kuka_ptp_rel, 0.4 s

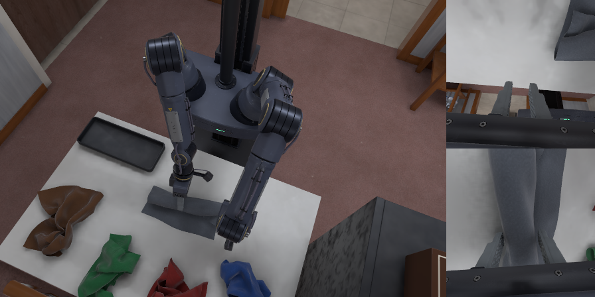R joints -43 59 -17 105 -67 11 -6, 486 36 832, 41 10 -91, 89 20 42, 51. L joints -2 52 -10 76 -12 87 4, 446 241 901, -57 0 -82, 0 -100 0, 24. Torso joints 528. Base. Camera 798 261 1940, -45 -13 -88, -36 93 5

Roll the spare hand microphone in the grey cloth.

R: PTP_REL {A1 0.46, A2 0.81, A3 0.13, A4 -0.77, A5 0.03, A6 -0.06, A7 -0.19}
R: GRIP(37.6)
L: PTP_REL {A1 0.00, A2 0.03, A3 0.00, A4 -0.05, A5 0.00, A6 0.03, A7 0.00}
